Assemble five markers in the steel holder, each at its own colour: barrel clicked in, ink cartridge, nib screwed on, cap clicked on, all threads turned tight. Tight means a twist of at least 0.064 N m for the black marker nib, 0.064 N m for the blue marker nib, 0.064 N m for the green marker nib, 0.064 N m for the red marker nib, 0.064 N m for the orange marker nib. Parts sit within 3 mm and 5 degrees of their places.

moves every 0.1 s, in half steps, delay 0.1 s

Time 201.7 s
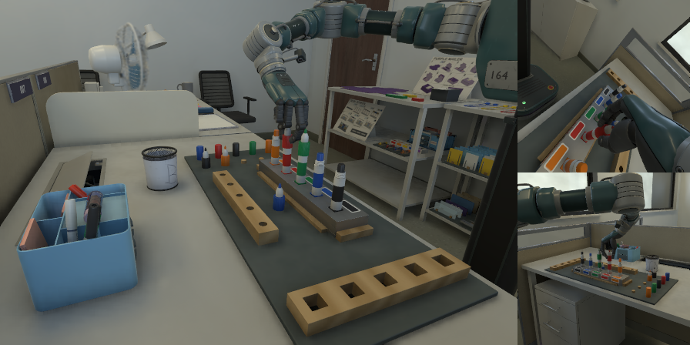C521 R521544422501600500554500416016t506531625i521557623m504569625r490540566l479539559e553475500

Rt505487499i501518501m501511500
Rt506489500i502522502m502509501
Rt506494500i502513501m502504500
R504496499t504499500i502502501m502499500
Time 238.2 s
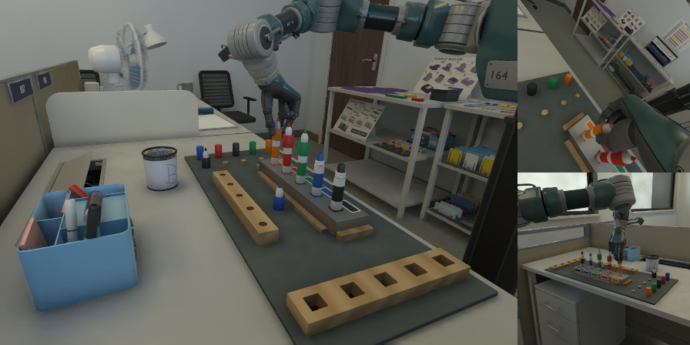C521 R513544436500600500577500563015t512534626i522563624m503565624r490540566l479539559e543473476

R504500501500612500500
R504500501500612500500e521510561
R504500501500610500500
R504498499500592500500
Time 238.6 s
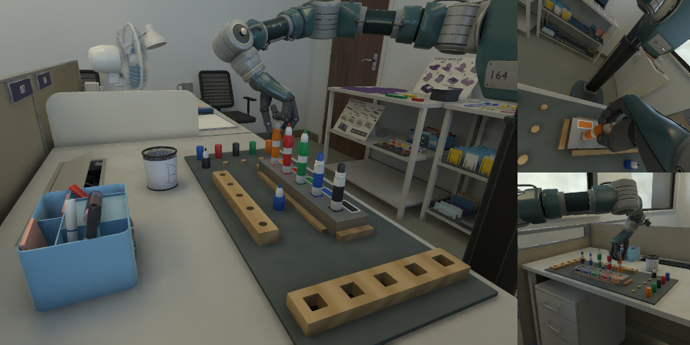C521 R513545436500600500599500488015t509534625i522561624m503566624r490540566l479539559e546476486

R504498499499570499500
R503498497499558501500
R503498497499556501500
R504498499500556500500i499497499
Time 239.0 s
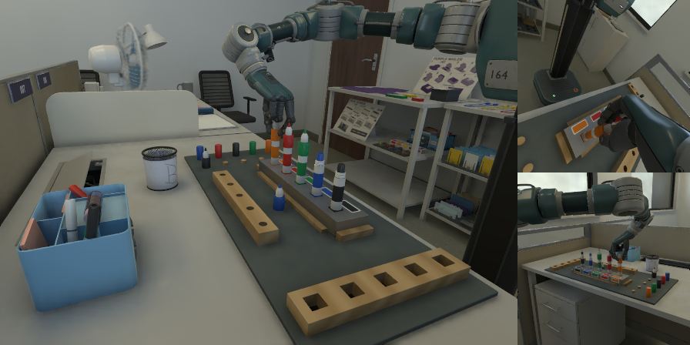C521 R514545437501600500578500437013t504535624i522559623m503566624r490540566l479539559e551477498

R503498500500554500500t511517496
R501498499500536500500t513516497i499499500
Rt514516497m500490497
Rt515515497
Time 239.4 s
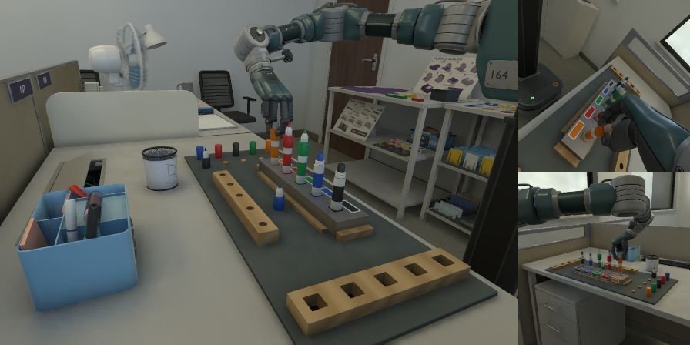C521 R514545436501600500552500414012t501536624i522558623m503566624r490540566l479539559e557477506

Ri499500500m501490496
Rt512512498m501492497
Rt504505500m500497499
Rt499500500i500499500m499500500
Rt500499500i500501500m500501500
Rt501498500i500502500m500502500
Rt502498500i500504500m500503500
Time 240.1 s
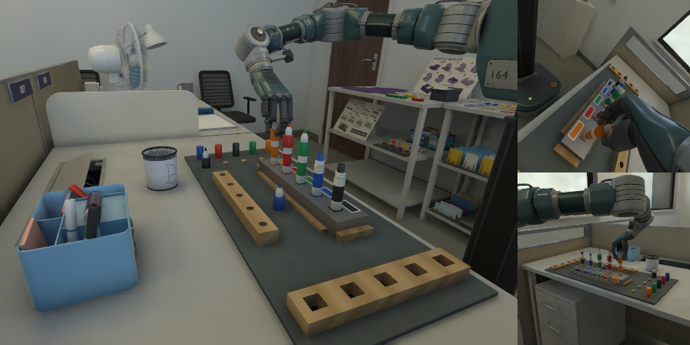C521 R514545436501600500551499414014t499534624i522559623m502567625r490540566l479539559e557477506

Rt503494500i500507501m500505500
Rt508486500i500516501m501511500
Rt510487500i501518501m503509500
Rt510492500i501510501m503505500
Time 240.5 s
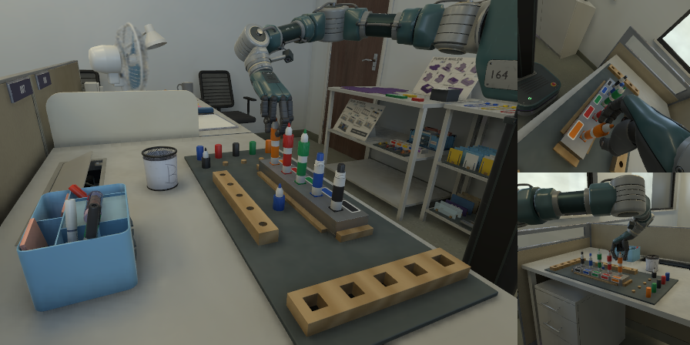C521 R514545436501600500551499414028t504528624i522568624m503574625r490540566l479539559e557477506

Ri501501501m502500501
R503482500t504500501i500496501m501497501
R503462500500498500500i500495500m501496500
R494436500499482501500m501496500
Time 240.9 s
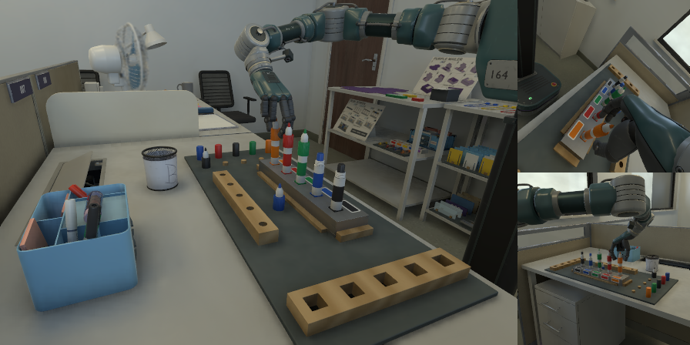C521 R514544436501600500551500414042t513520624i523577625m506578626r490540566l479539559e557477506

R484424504501462501500m500497500
R470444504501436501500
R462480507500416500500
R456510507500404500500
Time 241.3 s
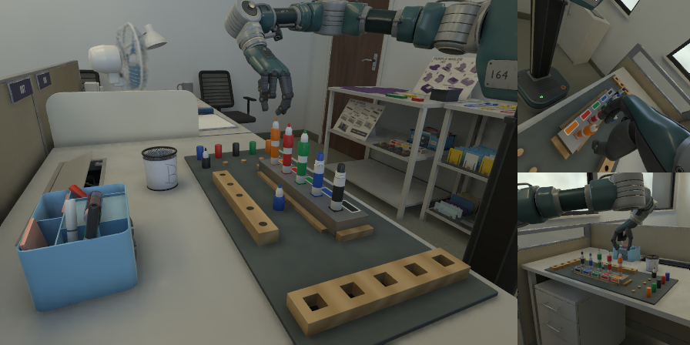C521 R510531438500600500571500430038t515520625i523573625m506574625r490540566l479539559e553473500

R458522508503402500500
R459526510503402500500e460512385
R459528510501404501500e469504392
R456528510501404501500e481502401
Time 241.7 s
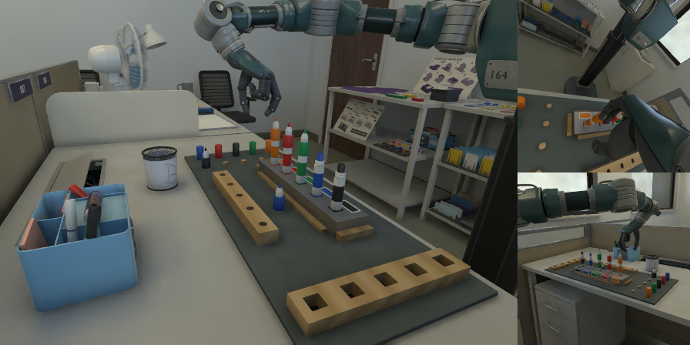C521 R500534439500600500600500490038t515520625i523573625m506573625r490540566l479539559e543475478

R456526510501402501500e489498415
R456526510501402501500
R455526511503402503500
R456528512503402503500
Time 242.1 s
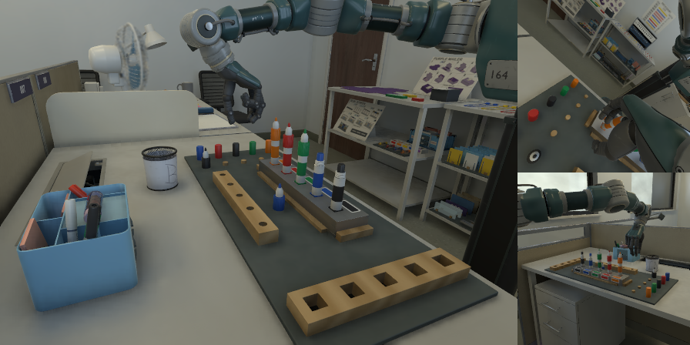C521 R491540442501600499583500556038t515520625i523573625m506573625r490540566l479539559e540474461

R455526514501402501500
R453526512501402501500
R455528511501402501500
R455528511501402501500
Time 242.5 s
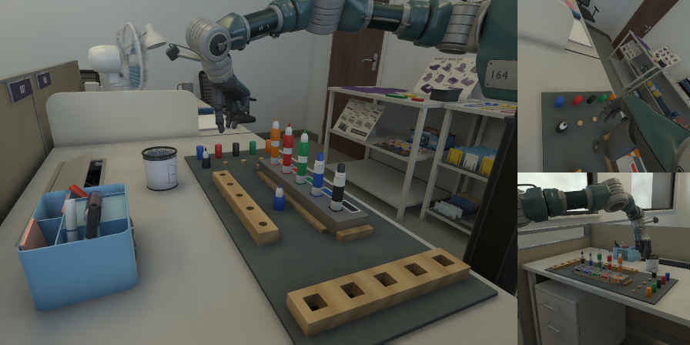C521 R481545444501600499528500596038t515520625i523573625m506573625r490540566l479539559e540473461

R455526511500402503500e507504555
R460526511500410503500e508516562
R465524510500422503500e510522558
R477522506501444501500e507520538
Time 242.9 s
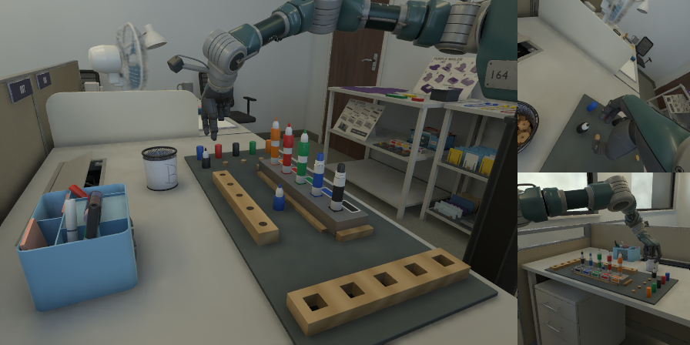C521 R471551446501600500462501592038t515520625i523573625m506573625r490540566l479539559e542473472

R489522503501468501500
R496516499499486501500
R500510500
hold
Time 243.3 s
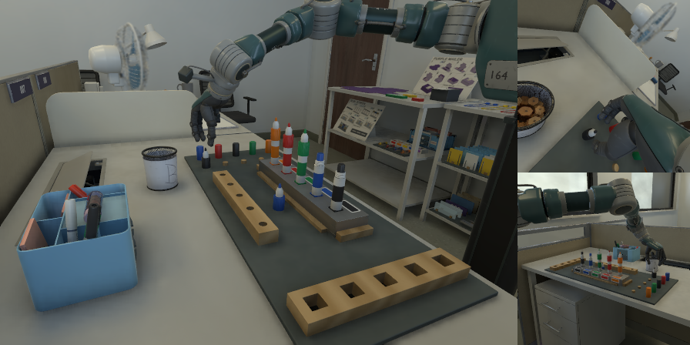C521 R467555447501600500438500578038t515520625i523573625m506573625r490540566l479539559e543476477

hold
hold
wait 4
R506506500501498501500
R506516500
